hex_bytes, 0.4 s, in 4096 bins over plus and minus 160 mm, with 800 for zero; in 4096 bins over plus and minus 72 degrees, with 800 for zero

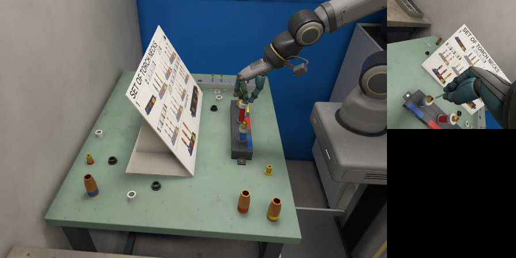R 142 438 646, 0 100 0, -100 0 9, 1, tips 12 31 105, 19 43 106, 5 47 106. Base. Camera 627, 0 64 77, 100 0 0

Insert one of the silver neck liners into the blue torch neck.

81D8038BA800800800FF1800800800800800800800800800800800800
